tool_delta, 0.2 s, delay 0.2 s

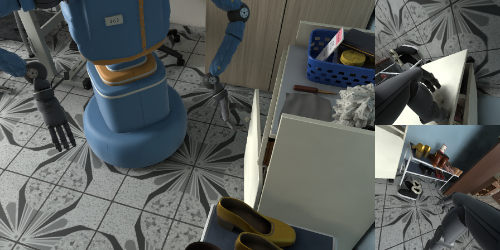R -440 867 772, 0 100 0, 45 0 -89, 96, tips 17 -13 122, 29 106 123, 6 107 125, -18 107 121. L 221 1065 1014, 94 28 -20, 34 -72 61, 49, tips 16 -14 124, 26 -79 125, 6 -80 124, -16 -80 120. Camera 1477, -2 73 68, 100 3 0

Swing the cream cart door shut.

R500500500500500500500 L495514549509490504499t501500500i500501500m500500500r500500500
